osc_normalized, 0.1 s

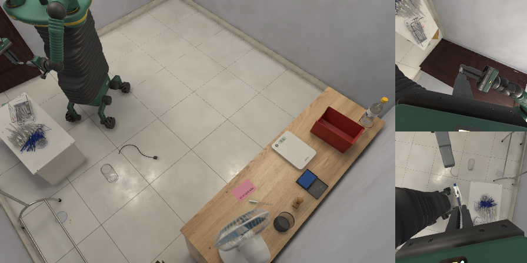R 419 -95 668, 5 26 -96, 98 -17 0, 8. L 440 26 694, -17 -95 -26, 13 -28 95, 0. Base. Camera 1473 1343 1918, -51 -11 -85, -20 98 -1

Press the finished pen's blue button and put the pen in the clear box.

[0.000, 0.000, -0.014, 0.000, 0.000, 0.000, 1.00, 0.001, 0.000, -0.014, 0.000, 0.000, 0.000, 1.00, 0.000, 0.000, 0.000]
